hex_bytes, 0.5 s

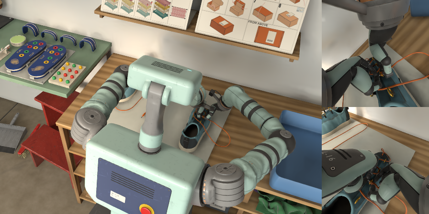R 249 1030 993, -58 75 -32, 19 51 84, 6, tips 15 26 91, 15 52 92, 5 37 60. L 230 1025 1003, 4 99 -14, -36 -12 -92, 0, tips 15 -32 90, 16 -44 92, 6 -37 53. Base. Camera 1123, 4 70 72, 100 -5 0

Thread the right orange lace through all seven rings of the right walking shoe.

7EC8007ED7FA8337D9EE68008008008008008008047FE80E7BA7F67E38137DA81AFFF800800800800800800800800800800800800
